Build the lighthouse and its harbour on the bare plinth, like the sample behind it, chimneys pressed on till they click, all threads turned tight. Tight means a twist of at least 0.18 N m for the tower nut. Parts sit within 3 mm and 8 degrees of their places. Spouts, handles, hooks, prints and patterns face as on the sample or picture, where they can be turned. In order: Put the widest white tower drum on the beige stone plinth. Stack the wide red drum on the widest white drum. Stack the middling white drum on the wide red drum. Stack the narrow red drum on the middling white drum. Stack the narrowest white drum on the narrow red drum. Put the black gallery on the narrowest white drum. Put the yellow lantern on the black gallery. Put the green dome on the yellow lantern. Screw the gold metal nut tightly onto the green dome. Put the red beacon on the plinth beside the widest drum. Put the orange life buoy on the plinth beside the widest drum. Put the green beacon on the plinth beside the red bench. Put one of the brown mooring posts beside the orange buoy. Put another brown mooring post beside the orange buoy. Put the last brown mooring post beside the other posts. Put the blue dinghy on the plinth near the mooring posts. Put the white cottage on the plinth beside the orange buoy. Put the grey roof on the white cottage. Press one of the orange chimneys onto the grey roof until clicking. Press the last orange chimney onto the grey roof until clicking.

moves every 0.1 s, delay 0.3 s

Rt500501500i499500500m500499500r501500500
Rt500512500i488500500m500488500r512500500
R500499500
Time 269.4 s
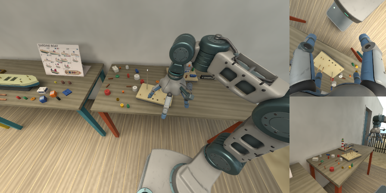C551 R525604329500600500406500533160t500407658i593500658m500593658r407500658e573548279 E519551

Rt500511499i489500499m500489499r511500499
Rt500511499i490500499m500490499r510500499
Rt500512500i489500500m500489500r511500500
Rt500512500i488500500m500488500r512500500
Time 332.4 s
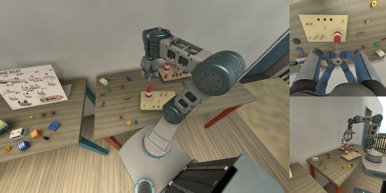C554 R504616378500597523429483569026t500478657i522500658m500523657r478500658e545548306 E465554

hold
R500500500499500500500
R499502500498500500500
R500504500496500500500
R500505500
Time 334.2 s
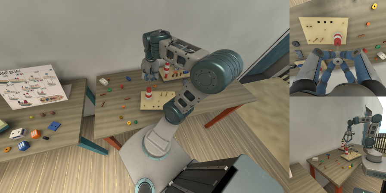C554 R504620378500598519429487569026t500478657i522500658m500523657r478500658e544548307 E465554

R499504500
R500505500
R500504500
hold
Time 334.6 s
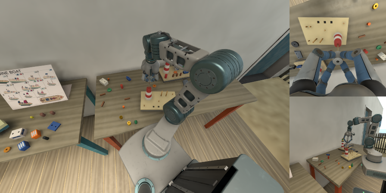C554 R504622378500598519429487569026t500478657i522500658m500523657r478500658e544548307 E465554

R500500500
hold
hold
R500512500
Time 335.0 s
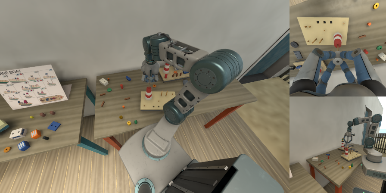C554 R504623378500598519429487569026t500478657i522500658m500523657r478500658e543548307 E465554

R500526500
R500532500
R500532500
R500529500i483499492m501485493r517499492
R500524500
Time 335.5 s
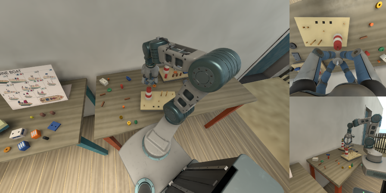C554 R504631378500598518429487570026t500478657i522500658m500523657r478500658e543547308 E465554

R500514499
hold
R500500500
hold
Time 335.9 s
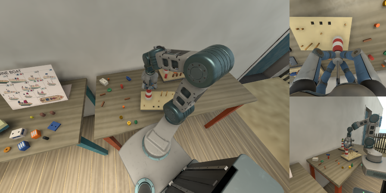C554 R504642378500598518429487570026t500478657i522500658m500523657r478500658e540547312 E465554

Rt500507497i487499494m501489495r513499494
Rt500502499i495500498m500496498r504500498
Rt500499500i501500500m500501500r499500500
Rt500497500i503500500m500503500r497500500
Rt500495500i505500500m500505500r495500500
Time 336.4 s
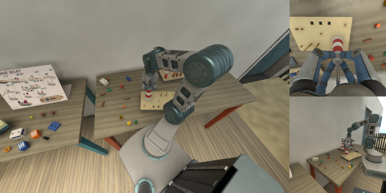C554 R504643378500598519429487570026t500478657i522500658m500523657r478500658e540547312 E465554

Rt500483500i518500499m500518500r482500499
Rt500476500i525500499m500524500r475500499
Rt500481500i520500499m500519500r480500499
Ri511500500r489500500
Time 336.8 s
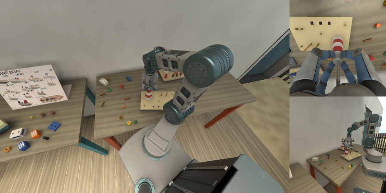C554 R504643378500598519429487569032t500474657i526500658m500526657r474500658e540547312 E465554

Rm500504500
R500498500
R500487500
R500473500
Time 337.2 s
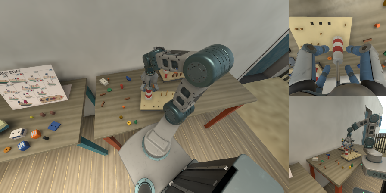C554 R504643378500598519429487569077t500452657i548500657m500548657r452500657e540547312 E465554

R500459500
R503451500
R516459503499502500500
R531476507498503500500
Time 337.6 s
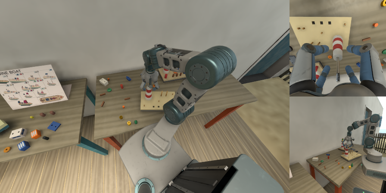C554 R504637378499598519429486570079t500451657i549500657m500549657r451500658e541547310 E465554

R545498511497504500500
R553516513496505500500
R555524513496505500500
R555525513497504500500e506499513
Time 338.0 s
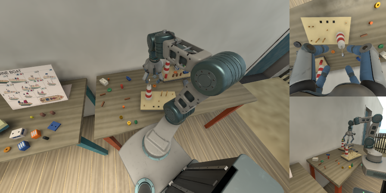C554 R511620380499598518431487571079t500451657i549500657m500549657r451500658e544548305 E465554

R555525512497504500500
R556525511497505500500
R555525513498505500500
R554525513498505499500
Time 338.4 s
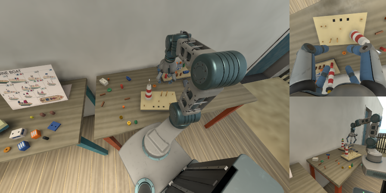C554 R537630386500599511436491577079t500451657i549500657m500549657r451500658e545547310 E465554

R555525512497505499500
R555525512497505500500
R554526513497505500500
R552529512498505499500
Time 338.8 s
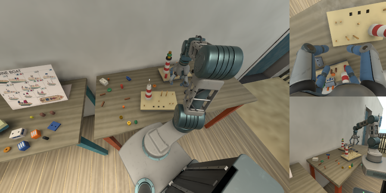C554 R561641391500600506442495581079t500451657i549500657m500549657r451500658e551550323 E465554

R545536511498504499500
R537541509498503499500
R524543506
R512540504500501499500e513520516
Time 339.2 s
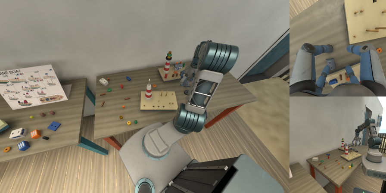C554 R582652395499600502448498585079t500451657i549500657m500549657r451500658e559555333 E465554

R504532502
R500524501
R499513500
R499504500
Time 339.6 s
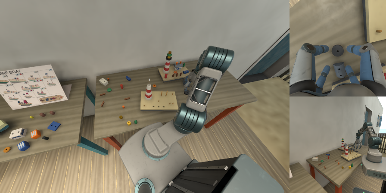C554 R594670397499600499450500587079t500451657i549500657m500549657r451500658e568565343 E465554

hold
hold
hold
R499507500t500505500i495500500m500495500r505500500
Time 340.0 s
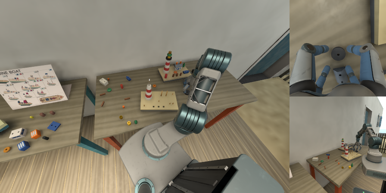C554 R594676398500600499450500587079t500451657i549500657m500549657r451500658e569568346 E465554

R498514500
R498516500t500505500i495500500r505500500
R499514500t500505500i495500500m500495500r505500500
R500510500t500505500i495500500m500495500r505500500
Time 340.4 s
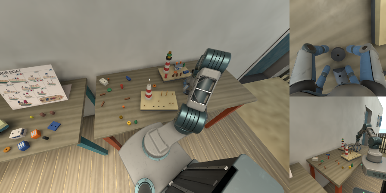C554 R594679398500600500450500587072t500454657i546500658m500546657r454500658e569569347 E465554

R500506500t500505500i495500500r505500500
R500503500t500505500i495500500m500496500r505500500
Rt500505500i495500500m500496500r505500500
Rt500505500i495500500m500496500r505500500
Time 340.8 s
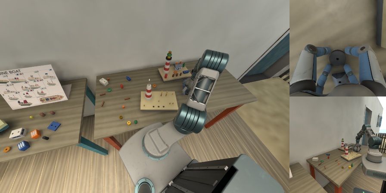C554 R593684398500600499450500587063t500460657i541500657m500541657r459500658e570571349 E465554

Rt500505500i495500500m500496500r505500500
Rt500505500i495500500m500496500r505500500
Rt500502500i495500500m500496500r505500500
Rt500502499i496500499m500497499r504500499
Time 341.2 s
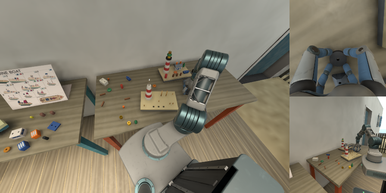C554 R594684398500600500450500587052t500466657i536500657m500537657r464500658e570571349 E465554

Rt500506497i491500496m500491497r510500496
Rt500510496i485500494m500485495r515500494
Ri484500494m500485495r516500494
hold
Rt500509497
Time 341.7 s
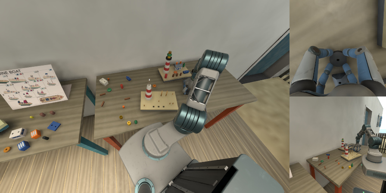C554 R594684398500600500450500587049t500468657i534500658m500535657r466500658e570571349 E465554

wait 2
R492488498
R483475496
R470465494
R459461492
R452458490
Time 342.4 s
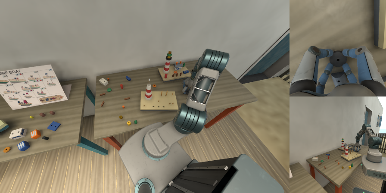C554 R591681397500600500450500587047t500469657i533500657m500535657r467500657e569570348 E465554

R450458489
R449458489e476479470
R449458489e479483469
R449458489
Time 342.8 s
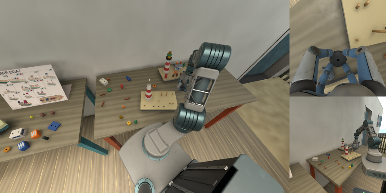C554 R574663393500600500450500587047t500469657i533500657m500535657r467500657e558558339 E465554

R449458490
R448458490
R449458489
R449458489
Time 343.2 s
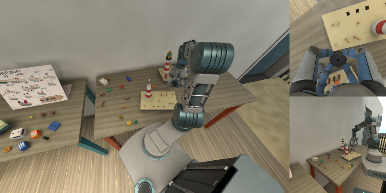C554 R552645389501600500450500587047t500469657i533500657m500535657r467500657e548550325 E465554

R449458490
R449458490
R449461489
R453474490
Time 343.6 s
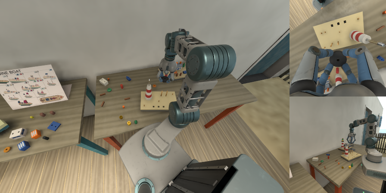C554 R530627384501600500450500587047t500469657i533500657m500535657r467500657e542547315 E465554

R459490492
R474506495
R488517498
R497513499500500501500
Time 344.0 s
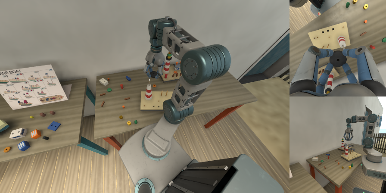C554 R509614380501600500450500587047t500469657i533500657m500535657r467500657e538547313 E465554

Rm500485494
R500500500
hold
hold
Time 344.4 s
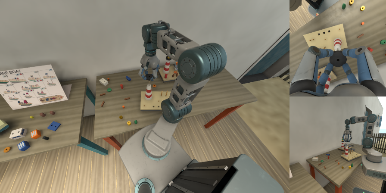C554 R504618379500600500450500587047t500469657i533500657m500535657r467500657e536547315 E465554

hold
hold
R501502500
R501505499
R501506499
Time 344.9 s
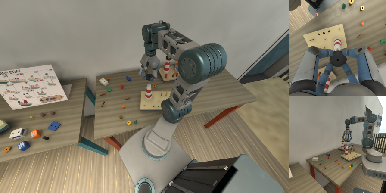C554 R504618379500600500450500587047t500468657i533500657m500534657r467500657e536547315 E465554

R501505500
R500505500
R500505500
R500499500
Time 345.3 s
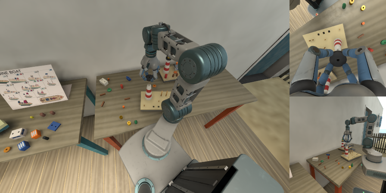C554 R504620379500600500450500587047t500468657i533500657m500534657r467500657e536547314 E465554

hold
hold
hold
hold
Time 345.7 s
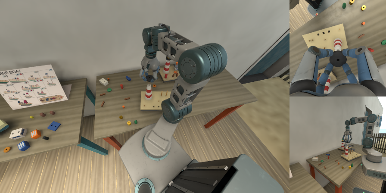C554 R504621378500600500450500587047t500468657i533500657m500534657r467500657e536547315 E465554

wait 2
R499501500
hold
R499500499
R500500499
R502500499
hold
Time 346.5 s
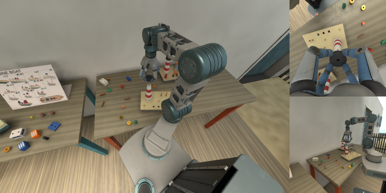C554 R504621379500600500450500587047t500468657i533500657m500534657r467500657e536547315 E465554

R502500501
hold
R501500502
hold
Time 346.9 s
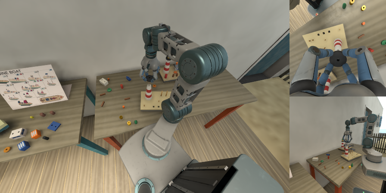C554 R505621378500600500450500587047t500469657i533500657m500535657r467500657e536547314 E465554

R500499502
R499499502
hold
R499500501
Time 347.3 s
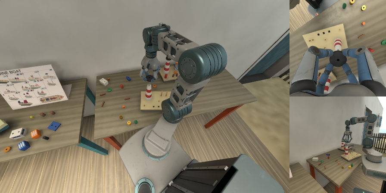C554 R505621379500600500450500587047t500468657i533500657m500534657r467500657e536547315 E465554

hold
R500501500
R500504500
R500504500
R500502500
hold
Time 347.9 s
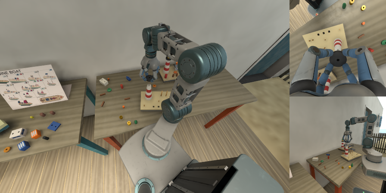C554 R504621379500600500450500587047t500468657i533500657m500534657r467500657e536547315 E465554

hold
R500510500
R500521500
R500527500
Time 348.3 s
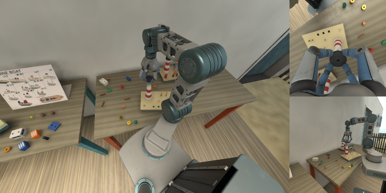C554 R504622379500600500450500587047t500468657i533500657m500534657r467500657e536547315 E465554

R501527500
R501524500
R500519501
R500511500
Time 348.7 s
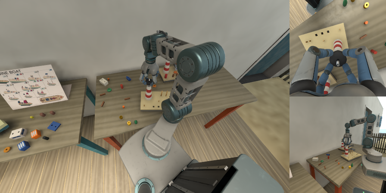C554 R504631379500600500450500587047t500468657i533500657m500534657r467500657e535547316 E465554

hold
hold
hold
Rt500504499i492500498m501492498r508500498
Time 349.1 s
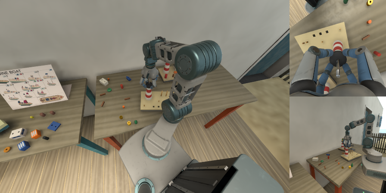C554 R504638378500600500450500587047t500468657i533500657m500534657r467500657e534547318 E465554

Rt500501500i501500500m500501500r499500500
Rt500498500i502500500m500502500r498500500
Rt500496500i504500500m500504500r496500500
Rt500493500i506500500m500506500r494500500
Rt500493500
Rm500502500
hold
R500492501
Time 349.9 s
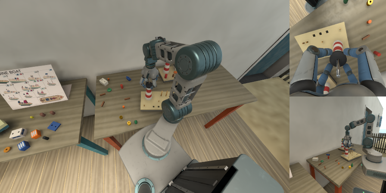C554 R504638378500600500450500587056t500464657i537500658m500539657r463500658e534547318 E465554

R500478501
R499465497
R498456492500499500500
R495471479500495500500
